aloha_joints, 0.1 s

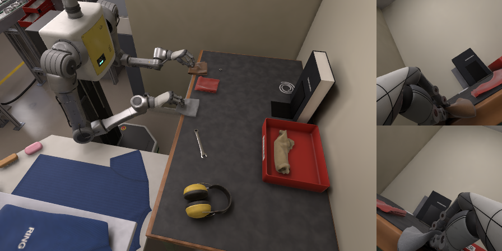R joints -6 13 -37 113 -63 -24 71, 539 -57 957, 78 25 -58, 57 11 81, 0, tips 16 38 136, 28 51 135, 5 56 137, -11 51 132. L joints -17 16 -9 120 -27 -11 43, 535 297 954, 81 -9 -58, -59 0 -81, 0, tips 17 -40 135, 29 -51 135, 7 -55 136, -11 -51 132. Torso joints 789. Base. Camera 745 -882 1820, -12 61 -78, 98 19 -1
[-0.303, 0.285, -0.165, 2.090, -0.469, -0.195, 0.746, 0.00, 0.017, -0.040, 0.135, 0.029, -0.051, 0.135, 0.007, -0.055, 0.136, -0.011, -0.051, 0.132, -0.107, 0.232, -0.638, 1.971, -1.095, -0.414, 1.238, 0.00, 0.016, 0.038, 0.136, 0.028, 0.051, 0.135, 0.005, 0.056, 0.137, -0.011, 0.051, 0.132, 0.789, 0.000, 0.000, 0.000]

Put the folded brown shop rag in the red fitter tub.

[-0.262, 0.416, -0.223, 2.158, -0.448, -0.368, 0.827, 0.00, 0.020, -0.070, 0.123, 0.021, -0.038, 0.129, 0.006, -0.046, 0.131, -0.011, -0.051, 0.132, -0.018, 0.299, -0.722, 2.062, -0.854, -0.612, 1.065, 0.00, 0.020, 0.070, 0.123, 0.021, 0.038, 0.129, 0.005, 0.046, 0.132, -0.011, 0.051, 0.132, 0.789, 0.000, 0.000, 0.000]
